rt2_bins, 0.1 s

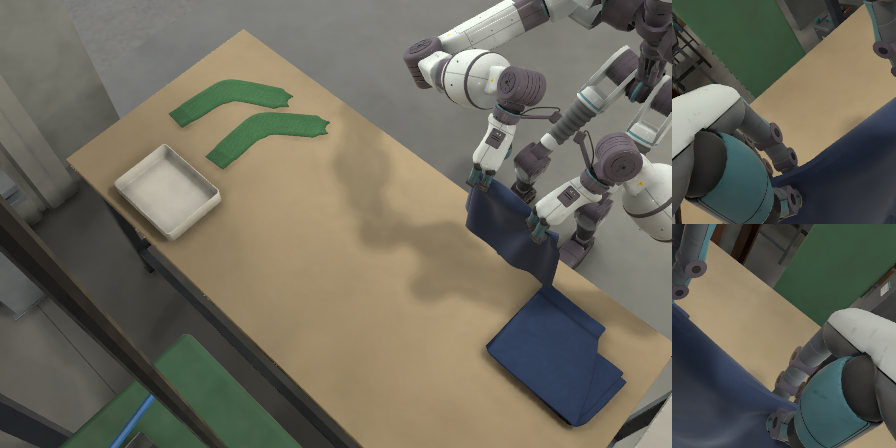R 665 -27 305, 0 -1 -100, 98 19 0, 3, tips 24 49 152, 31 73 154, 6 72 154. L 670 158 307, 0 1 -100, -99 16 1, 2, tips 25 -49 152, 35 -71 155, 6 -71 154. Base. Camera 1512 393 1677, -31 -37 -88, -74 68 -2

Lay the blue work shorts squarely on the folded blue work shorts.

0 128 128 128 128 128 128 255 128 128 128 128 128 128 128 128 128 128 128 128 128 128 128 255 128 128 128 128 128 128 128 128 128 127 141 129
